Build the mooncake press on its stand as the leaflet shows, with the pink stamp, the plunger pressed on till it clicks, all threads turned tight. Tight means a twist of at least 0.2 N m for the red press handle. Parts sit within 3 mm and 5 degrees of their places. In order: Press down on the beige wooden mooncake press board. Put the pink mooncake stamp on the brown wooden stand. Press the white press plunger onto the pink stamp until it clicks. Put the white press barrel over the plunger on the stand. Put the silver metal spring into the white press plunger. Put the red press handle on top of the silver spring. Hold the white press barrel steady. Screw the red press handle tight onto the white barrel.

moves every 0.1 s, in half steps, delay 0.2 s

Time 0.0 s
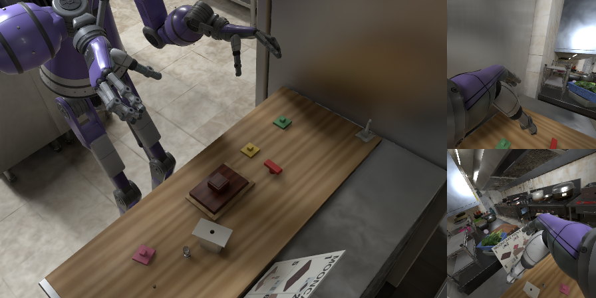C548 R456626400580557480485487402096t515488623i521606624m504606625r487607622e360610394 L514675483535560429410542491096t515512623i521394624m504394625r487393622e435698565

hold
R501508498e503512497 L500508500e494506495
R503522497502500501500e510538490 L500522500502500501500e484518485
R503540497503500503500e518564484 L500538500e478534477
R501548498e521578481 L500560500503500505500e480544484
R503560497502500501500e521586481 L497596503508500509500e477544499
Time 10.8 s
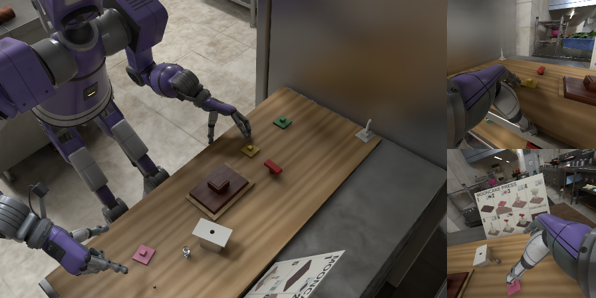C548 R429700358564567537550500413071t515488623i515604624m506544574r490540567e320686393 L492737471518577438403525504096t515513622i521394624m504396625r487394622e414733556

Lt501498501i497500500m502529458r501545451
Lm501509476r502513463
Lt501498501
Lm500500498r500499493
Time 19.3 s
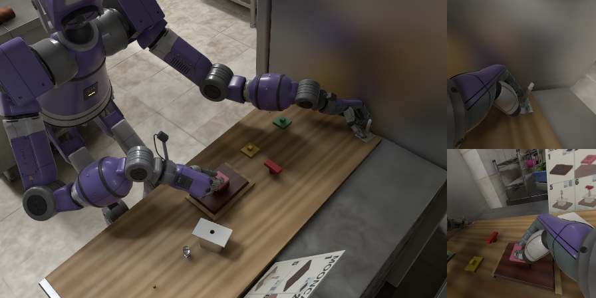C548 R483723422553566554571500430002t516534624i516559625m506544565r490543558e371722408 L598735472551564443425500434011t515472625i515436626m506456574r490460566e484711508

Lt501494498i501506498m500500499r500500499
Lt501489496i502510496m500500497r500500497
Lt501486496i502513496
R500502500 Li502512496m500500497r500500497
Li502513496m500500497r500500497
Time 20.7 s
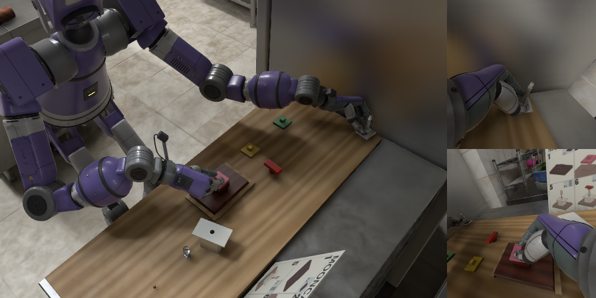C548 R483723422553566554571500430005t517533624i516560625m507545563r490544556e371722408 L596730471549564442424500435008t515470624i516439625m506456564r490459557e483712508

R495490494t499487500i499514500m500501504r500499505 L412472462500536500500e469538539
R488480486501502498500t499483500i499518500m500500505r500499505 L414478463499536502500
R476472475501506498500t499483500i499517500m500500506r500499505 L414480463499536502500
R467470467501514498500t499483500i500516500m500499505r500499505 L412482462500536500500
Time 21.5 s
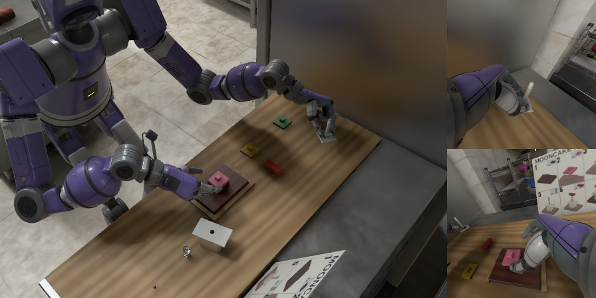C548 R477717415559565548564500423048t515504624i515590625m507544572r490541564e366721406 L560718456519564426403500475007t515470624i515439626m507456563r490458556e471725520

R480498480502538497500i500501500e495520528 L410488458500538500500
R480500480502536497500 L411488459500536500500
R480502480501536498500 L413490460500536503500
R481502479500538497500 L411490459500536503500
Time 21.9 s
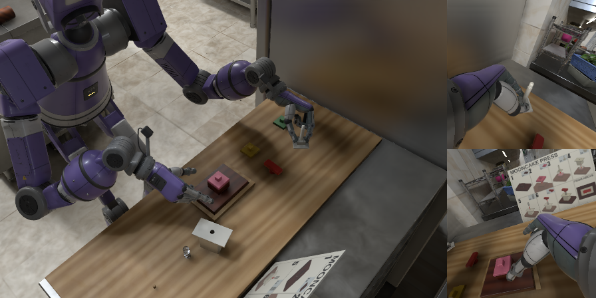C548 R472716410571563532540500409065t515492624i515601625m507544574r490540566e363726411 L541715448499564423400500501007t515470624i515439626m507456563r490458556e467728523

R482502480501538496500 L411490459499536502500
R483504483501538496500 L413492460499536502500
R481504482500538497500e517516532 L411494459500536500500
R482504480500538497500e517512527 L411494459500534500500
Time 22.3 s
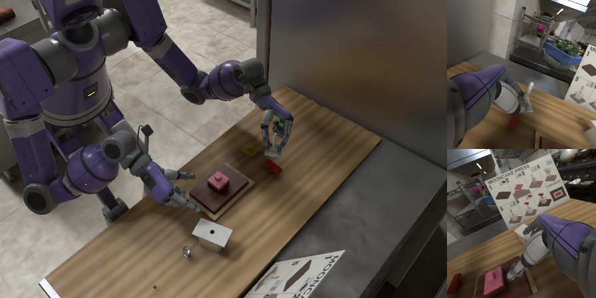C548 R468716404579560512515500401065t515492624i515601625m507544574r490540566e364730419 L521712439480564426403499526007t515470624i515439626m507456563r490458556e466729524

R482504480500536497500 L411496459499534502500
R484504481500536497500 L410498458499536502500
R484506481500538497500e521502515 L418506461500534500500
R484506481498536496500e520496497 L428514466500530500500
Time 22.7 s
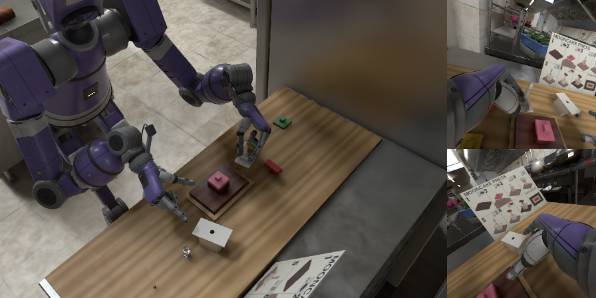C548 R464717399581558490487500401065t515492624i515601625m507544574r490540566e368733426 L501711431462564434413499550007t515470624i515439626m507456563r490458556e464729522

R484504478497530498500e513496495 L453522476499520502500
R482504477498524499500e509500501 L477524488499510502500
R488502486500514500500 L492516497
hold
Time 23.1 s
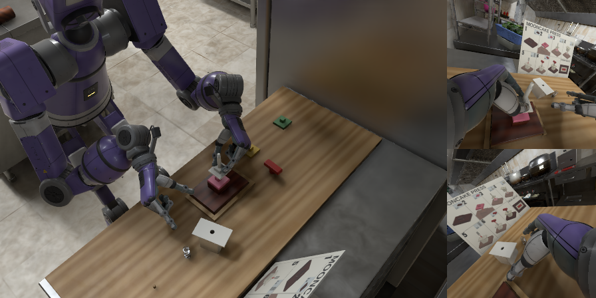C548 R460718394577556469462500407065t515492624i515601625m507544574r490540566e371734427 L486714424448564443425499567007t515470624i515439626m507456563r490458556e462730519

L500500500
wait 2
Rt500499500i501501500m499499504 L500500500
Rt500498500i504502500m499503522
Rt500497499i507504499m498525542
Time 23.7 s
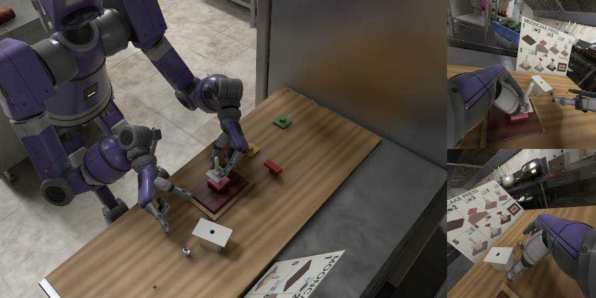C548 R459718392575556464457500410065t515492624i515601625m507544574r490540566e372734428 L485716424447564444426499568007t515470624i515439626m507456563r490458556e461731519

Rt500496499i507504499m500549543
Rm500557526
Rm502535507
Rm501518500
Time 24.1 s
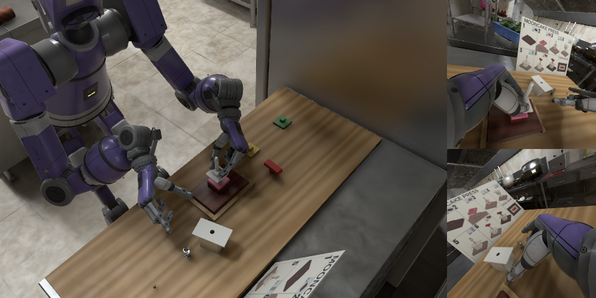C548 R459718392575556464457500410080t515489623i522603625m504567617r490540566e372734428 L485716424447564444426499568007t515470624i515439626m507456563r490458556e461731519

hold
hold
hold
hold
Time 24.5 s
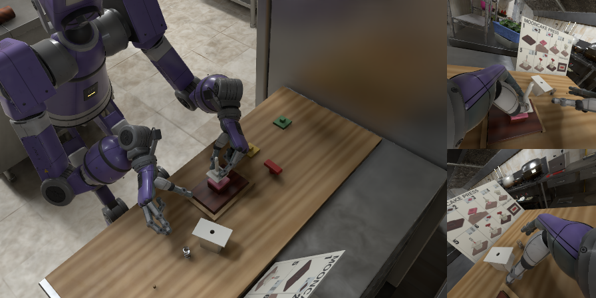C548 R459718392575556464457500410096t515488623i523604625m506605625r490540566e372734428 L485716424447564444426499568007t515470624i515439626m507456563r490458556e461731519

hold
R512506494t500508501i500497500m500496500 L500506500501498498500
R525514489t500513501i500491500m500490500 L502514501501496496500
R536518484t500515501i501490500m500487500 L502518501
R540520482t500506500i501493499m500487500e520492492 L502518501
R540520482t500505500m500495500e520486480 L500518500
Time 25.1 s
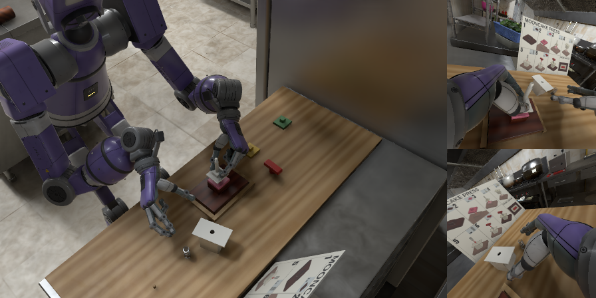C548 R461719391574556464457500410090t515495624i523599626m506602625r490540566e373733428 L485717424449565443425500567007t515470624i515439626m507456563r490458556e460732520

R540522482i500501500e520482472 L500516500
R538522481t500508500i500497500m500498500r500500499e521486481 L500516500
R538520481t500501500i500498500r500499500e523488489 L500518500
R536518484t500503500e520486485 L500520500
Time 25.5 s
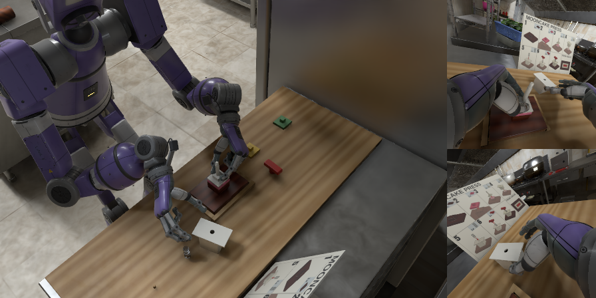C548 R470724387575556464457500410072t515504624i524592626m506591625r490540566e378731424 L485721424450565443425500566007t515470624i515439626m507456563r490458556e459732521

R532518486t500497500i500499500r500500501e516482477 L500526500
R523514489e513488482
R515508493i500499500
R508504496 L498514499
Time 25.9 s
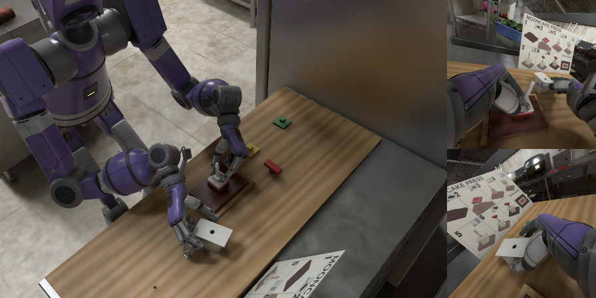C548 R477728383575556464457500410067t515507624i524590625m506589625r490540566e382727421 L485723424450564442425502566008t518470624i515439625m507456563r490458556e458733522

L498504499
L498494499
L498488499
L500490500
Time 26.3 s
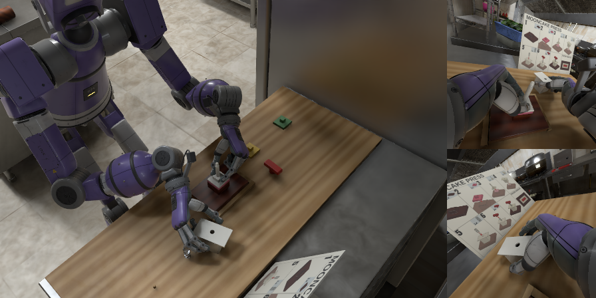C548 R479729382575556464457500410069t515505624i524589625m506589625r490540566e384727420 L485722424450564442425501566008t517470624i515439625m507456563r490458556e458733522

L500494500
hold
hold
Rt500503500i500498500m500497500
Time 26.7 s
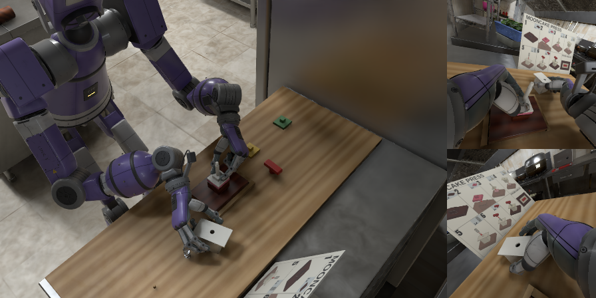C548 R479729382575556464457500410069t515505624i524589625m506589625r490540566e384727420 L485721424450565443425500566008t516470624i515439626m507456563r490458556e459732521

Rt500505500i500495500m500495500
Rt500505500m500495500
Rt500505500i500495500m500495500
Rt500504500i500495500m500495500
Rt500504500i500495500m500495500 Lt503480493m500499499r500499500
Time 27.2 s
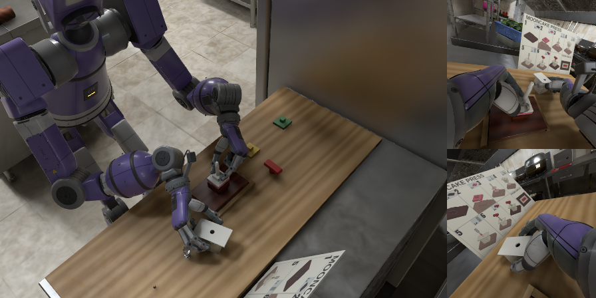C548 R479729382575556464457500410060t515509624i524585625m506584625r490540566e384727420 L485721424450565443425500566008t516470624i515439626m507456563r490458556e459732521

Rt500504500i500495500m500495500
Rt500504500i500495500m501495500
Rt500499500i500495500m501500500
Rt500501500i500499500m500499500
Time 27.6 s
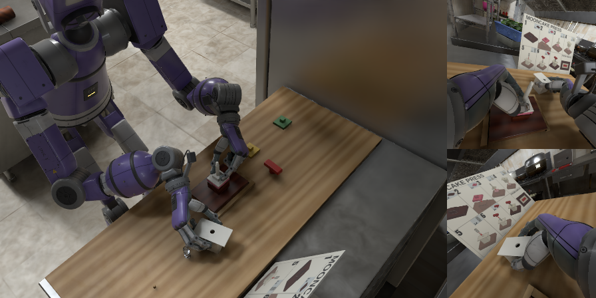C548 R479729382575556464457500410050t515514624i524579625m506579625r490540566e384727420 L485721424450565443425500566008t517470624i515439626m507455563r490457556e459732521

Rt500509499i499497499m500496499r500500498
Rt501518498i499494499m500492498r500500497
Rt501522496i499491498m500491497r500500497
Rr500500497
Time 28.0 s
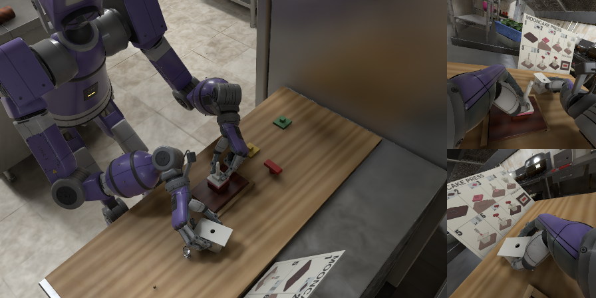C548 R479729382575556464457500410048t515514624i524577625m506577625r490540565e384727420 L485721424450565443425500566008t518470624i515439626m507455562r490457556e459732521

Rt501521496i499489498m499489497r500500497
Ri499489499m499489498r500500497
Rr500500497
L500500500498500499500t501485496i503515495
R500490500r500501497 L499504502496502495500t500495499i501505499
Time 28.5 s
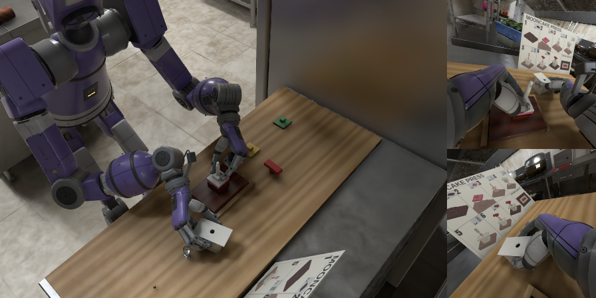C548 R479729382575556464457500410046t515516624i524577625m506577625r490540561e384727420 L485721424450565443425500566008t518470624i515439626m507455563r490457556e459732521

R499478502 L499508502494504491500t500501500i500499500
R495460507501494498500 L499506502494504491500t500501500i499499500
R493448513501488498500r500501499 L500504500t500502500i499499500
R489446519500480500500e485490477 L500500500t500502500i499498500
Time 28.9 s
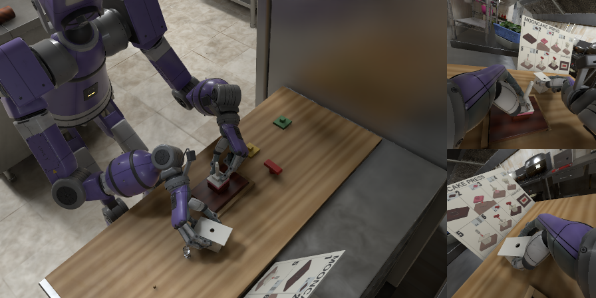C548 R479727382575556464457500410046t515516624i523577625m506577625r490541557e384726420 L485722424451565442426505567010t517471625i516438626m507455563r490457556e458733522

R487450525499474502500e475490473 L502498501t500505499i500493499m500500502r500501502
R483454530500470500500r499501499e471494475 L505490506t499510500i500489499r500501505
R486458534500470500500e474496479 L511482513t498514500i500485500m500501507r500501505
R486460537500470500500e476494478 L521474525500496500500t498517500i500484500m500500506r500501506
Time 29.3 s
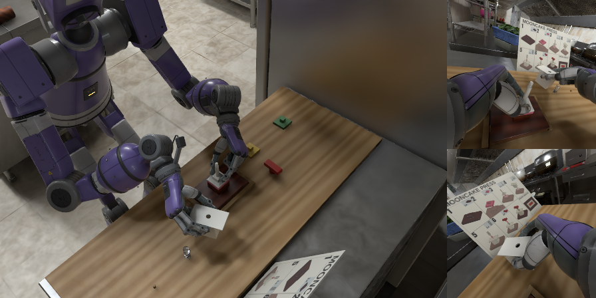C548 R477716387579556475469500405046t515516624i523577626m506577625r490542556e381725416 L485722424452565441427507568014t517474624i515434626m507455563r490457556e458733523

R486460540500470500500e479490478 L530474537502488501500t499512500i500488500m500500506r500501505
R486462540500470500500 L528484537500476503500t499506500m500501505r500501504
R491462540500470500500 L521492530500468503500t500501500
R493464541500470500500 L515498523499464502500
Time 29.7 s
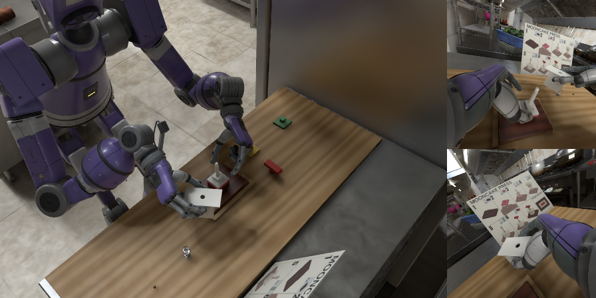C548 R474707395583556492491500400046t515516624i523577626m506577625r489543556e376724411 L490717429454565440424506565041t515492624i515416626m507455570r490459564e460732525

R495464541500470500500 L515500520499464502500m500500501
R497464542500468500500 L513502519500462503500
R501466543500468500500 L514502518500462503500
R506466543500470500500e510480480 L512504518499462502500e470510501
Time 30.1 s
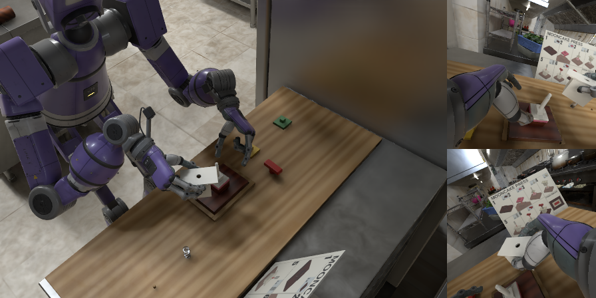C548 R473699405582556510513500401046t515516624i523577626m506577625r489543556e374721408 L494716434469564430410505544043t515493624i515414625m507457574r490460566e454735527

R513468544500470500500 L512506518500464500500e483506510
R523476544500470500500 L513506519500464500500e487504511
R531488539500470500500 L513506517499464502500e489502505
R535510527500470500500 L513506517499464502500e489502502
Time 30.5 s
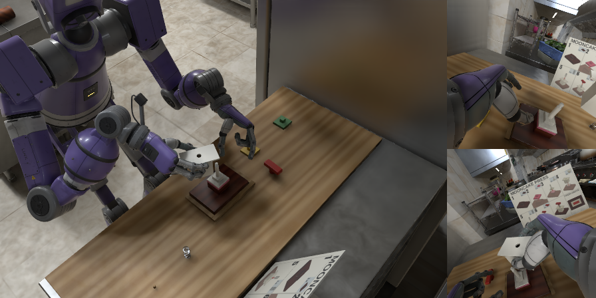C548 R474692415578556529535500406046t515516624i523577626m506577625r489543556e377718404 L498717438489564424402504517043t515493624i515413625m507457574r490460566e447737528

R536530516501470498500 L513506517499464502500e492502497
R528548503501470498500 L513508517499464502500e496500495
R518554498500470500500 L513508517499462502500e499500492
R510554497500474500500 L513508517499462502500e503498490
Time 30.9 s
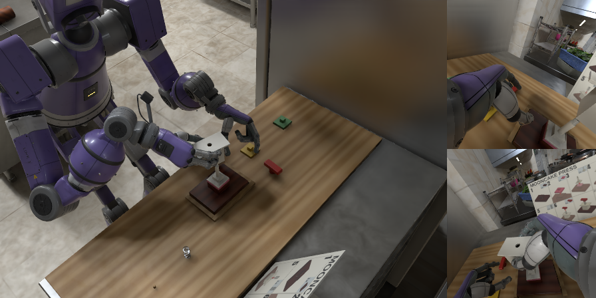C548 R481694422569556545555500416046t515516624i523577626m506577625r489543556e379716403 L501718442509563423400503491043t515493624i515413625m507457574r490460566e445737528

R505550496500478500500 L512508514499464502500e505498486
R501542496500484500500 L514508515499464502500e509498484
R500528497501492498500 L514508515499464502500e513496482
R498516499501496498500 L514508515499464502500e516494482
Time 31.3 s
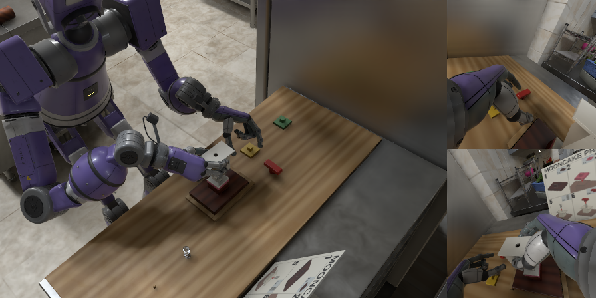C548 R483705422559556558570500429046t515516624i523577626m506577625r489543556e373716402 L505720445529562427407501464043t515493624i515413625m507457574r490460566e445737526

R500506500 L514508515500466500500e517494480
L516510516500470500500e510496483
L516508516500476500500e502500487
L509506511500486500500
